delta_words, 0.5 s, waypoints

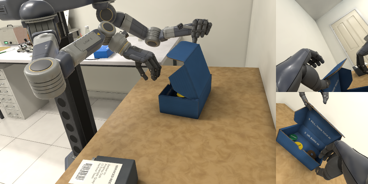R 10 341 773, 20 98 -6, 93 -21 -31, 26, tips 15 26 125, 21 67 126, 4 68 125, -12 68 122, -28 70 109. L 198 242 851, -34 48 -81, 3 86 50, 49, tips 15 -14 124, 21 -78 125, 4 -79 126, -12 -79 122, -27 -81 109. Base. Camera 1246, -6 46 88, 99 12 0

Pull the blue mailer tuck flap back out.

R right 50 down 33 away 19 cw 8 tipleft 1 close 1t500500499i500499500m500499500r500500500l500500500 L right 22 up 8 near 10 tipaway 2 ccw 4 tipleft 3 close 2t499499501i500499500m500499500r500500500l500500500 B500500500
